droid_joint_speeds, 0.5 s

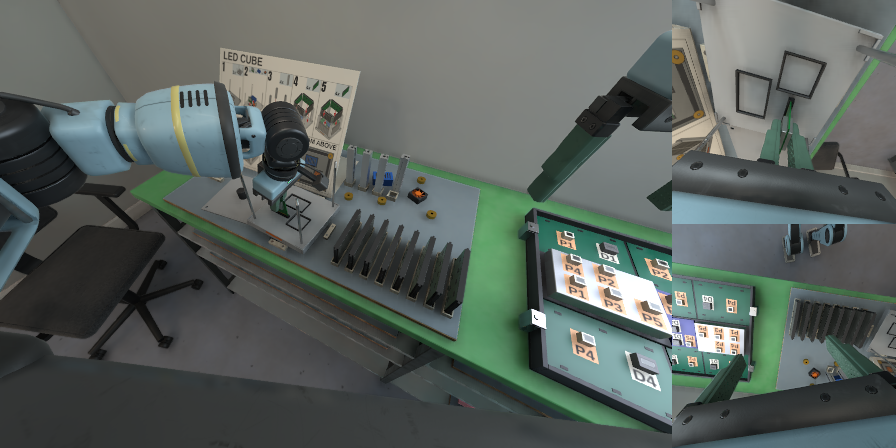R joints 11 138 42 115 136 -82 48, 397 -246 1108, 0 0 -100, 0 100 0, 110. L joints 126 28 -103 92 81 -92 131, 565 188 875, 13 29 -95, -92 39 0, 11. Torso joints 365. Base. Head 6 51. Camera 201 8 1262, 63 7 -77, 10 -99 0

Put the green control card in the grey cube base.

[0.00, 0.00, 0.00, 0.00, 0.00, 0.00, 0.00, 0.00, 0.01, 0.00, 0.01, 0.00, 0.00, -0.01, 0.00, 1.00, -0.001, 0.000, 0.000, 0.000, 0.00, 0.00]
